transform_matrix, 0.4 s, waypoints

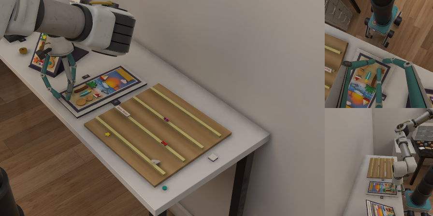R 339 172 30, -9 -13 -99, 3 99 -13, 26, tips 0 -19 199, 17 10 200, -17 10 200. Base. Camera -70 -912 925, 45 62 -65, 81 -59 0
matrix: -0.996 0.033 -0.086 0.339 0.045 0.990 -0.131 0.172 0.081 -0.134 -0.988 0.030; gripper: 0.026; thumb: 0.000 -0.019 0.199; index: 0.017 0.010 0.200; middle: -0.017 0.010 0.200
base: 0.000 0.000 0.000

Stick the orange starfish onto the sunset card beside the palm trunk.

matrix: -0.999 0.039 -0.010 0.353 0.039 0.999 -0.022 0.190 0.009 -0.022 -1.000 0.038
